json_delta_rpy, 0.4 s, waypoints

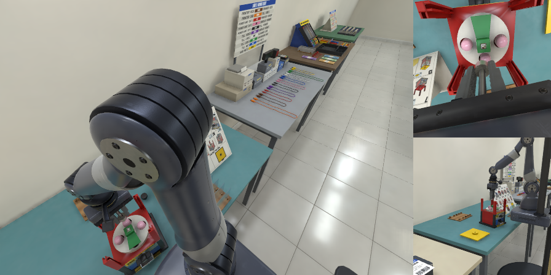R 347 117 989, 1 0 -100, 1 100 0, 23. Base. Camera -6 92 1560, 47 -54 -70, -75 -66 0

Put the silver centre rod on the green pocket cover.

{"arm": {"position": {"x": -21.9, "y": 9.8, "z": -16.8}, "rotation": {"roll": 0.3, "pitch": 0.3, "yaw": 11.8}, "grip": 0.14}, "base": {"forward": 0.1, "left": 0.1, "turn_left": 0.0}}
